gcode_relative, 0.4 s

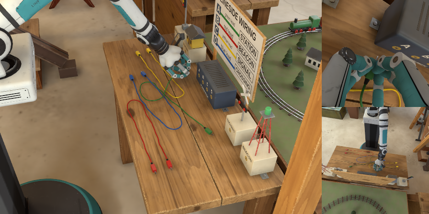R 754 146 45, 62 -13 -77, -42 -89 -19, 7, tips 0 -11 139, 3 -1 136, 7 8 140, -2 13 141, -11 -10 141. Base. Camera 293 -1123 997, 20 73 -65, 96 -27 0

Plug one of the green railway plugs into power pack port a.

G91 G1 X-0.8 Y0.9 Z-13.0 A0.5 B0.4 C0.1 S6.6
